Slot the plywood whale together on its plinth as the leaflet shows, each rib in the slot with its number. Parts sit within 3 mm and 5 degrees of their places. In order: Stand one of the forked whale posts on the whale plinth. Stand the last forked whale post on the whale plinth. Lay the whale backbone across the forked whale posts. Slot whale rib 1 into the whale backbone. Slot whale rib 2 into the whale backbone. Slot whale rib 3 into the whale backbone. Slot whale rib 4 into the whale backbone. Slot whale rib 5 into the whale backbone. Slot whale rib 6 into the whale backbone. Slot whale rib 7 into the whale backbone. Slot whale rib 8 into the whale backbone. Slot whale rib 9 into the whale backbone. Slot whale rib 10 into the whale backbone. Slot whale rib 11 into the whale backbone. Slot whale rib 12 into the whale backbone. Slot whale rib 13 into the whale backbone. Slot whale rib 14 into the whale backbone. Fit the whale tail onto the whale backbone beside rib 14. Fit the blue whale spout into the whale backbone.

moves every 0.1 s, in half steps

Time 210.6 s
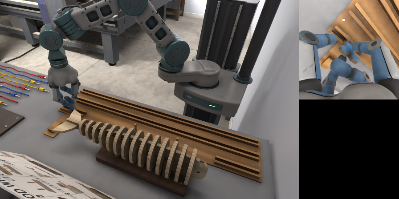C539 R422629405500600500592500461007t500451657i522500658m500477598r478500658e486537426

hold
hold
Ri493500500r507500500
hold
Ri492500500r508500500
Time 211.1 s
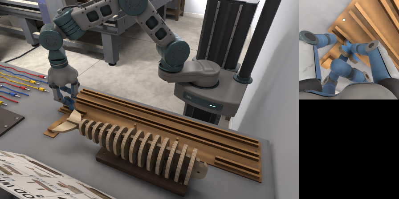C539 R422629405500600500592500461007t500451657i518500658m500477598r482500658e486537426

Ri490500498r510500498
Ri490500497r510500497
Ri490500496r510500496
Ri487500494r513500494
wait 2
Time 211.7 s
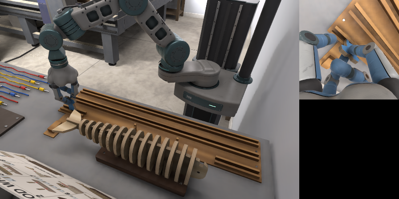C539 R422629405500600500592500461007t500451657i512500658m500477598r488500658e486537426

R500476500
R503448498500502500500
R522422490500508500500
R546416479500516500500
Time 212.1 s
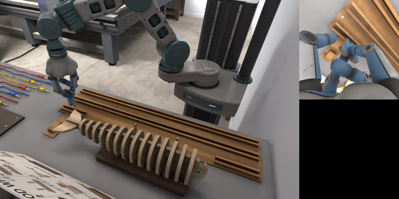C539 R425617403499600500591500458007t500451657i512500658m500477598r488500658e490534426

R580434465500526500500
R605460453501536497500
R619476448501542497500
R621480447501542497500
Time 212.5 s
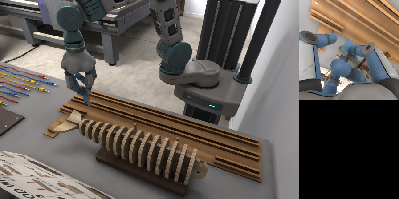C539 R447609394499600500576500436007t500451657i512500658m500477598r488500658e507525425

R621482447501542497500
R621482447501542497500
R621482447502542499500
R623480446500542500500e575494508
